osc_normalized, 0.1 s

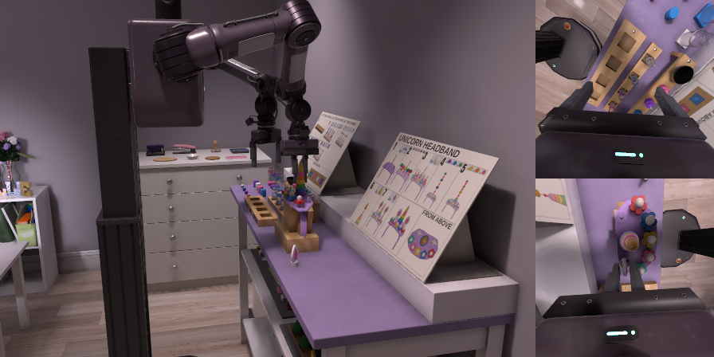R 426 -9 188, 0 -17 -98, -100 -1 0, 16. L 384 305 183, 0 0 -100, 87 50 0, 110. Base. Camera 57 -1337 514, 19 95 -23, 98 -20 -1

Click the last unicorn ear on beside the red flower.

[-0.003, -0.005, 0.137, 0.000, 0.000, 0.000, 0.71, 0.000, 0.000, 0.000, 0.000, 0.000, 0.000, -1.00, 0.000, 0.000, 0.000]
